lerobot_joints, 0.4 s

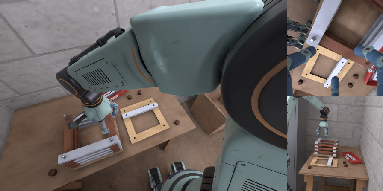R joints -47 8 109 -8 56 42, 289 305 227, 0 1 -100, 99 14 0, 80, tips 0 -48 147, 41 24 147, -41 24 147. Torso joints 242. Base. Head -13 53. Camera 47 194 681, 59 -13 -80, -22 -98 0
{"j1.pos": -46.6, "j2.pos": 8.2, "j3.pos": 108.7, "j4.pos": -7.6, "j5.pos": 56.4, "j6.pos": 42.3, "grip.pos": 56, "thumb_x.pos": 0.0, "thumb_y.pos": -48.2, "thumb_z.pos": 146.7, "index_x.pos": 41.5, "index_y.pos": 24.3, "index_z.pos": 146.8, "middle_x.pos": -41.0, "middle_y.pos": 24.1, "middle_z.pos": 147.0, "t1.pos": 241.8, "forward.pos": 0.0, "left.pos": 0.0, "turn_left.pos": 0.0, "pan.pos": -12.5, "tilt.pos": 52.7}

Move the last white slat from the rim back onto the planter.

{"j1.pos": -33.4, "j2.pos": 7.4, "j3.pos": 108.3, "j4.pos": -6.3, "j5.pos": 56.4, "j6.pos": 28.0, "grip.pos": 56, "thumb_x.pos": 0.0, "thumb_y.pos": -48.5, "thumb_z.pos": 146.2, "index_x.pos": 41.7, "index_y.pos": 24.3, "index_z.pos": 146.7, "middle_x.pos": -41.2, "middle_y.pos": 24.4, "middle_z.pos": 146.5, "t1.pos": 241.8, "forward.pos": 0.1, "left.pos": 0.3, "turn_left.pos": 0.0, "pan.pos": -12.5, "tilt.pos": 52.7}
